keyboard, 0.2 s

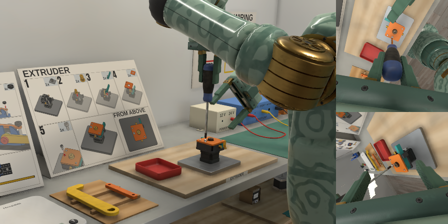R 170 301 1347, -62 65 -44, 61 75 25, 90. L 115 191 1267, 0 100 1, 86 1 -51, 29. Base. Camera 450, 1 22 98, 100 -4 0

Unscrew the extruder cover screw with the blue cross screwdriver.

L> e22 x29
